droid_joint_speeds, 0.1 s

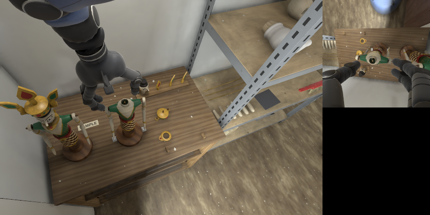R joints 114 10 -127 86 -68 24 78, 843 -46 326, -1 -15 -99, 11 98 -15, 85, tips 0 -55 177, 15 53 178, -15 53 177. Torso joints 767. Base. Camera 531 6 801, 41 -29 -87, -44 -89 9

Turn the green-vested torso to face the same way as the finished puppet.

[0.06, 0.55, 0.01, 0.35, 0.48, -0.10, -0.02, 0.44, 0.000, 0.000, 0.000, 0.000, 0.000, 0.000, 0.000, 0.000, 0.000, 0.000, 0.000, 0.000, 0.00]
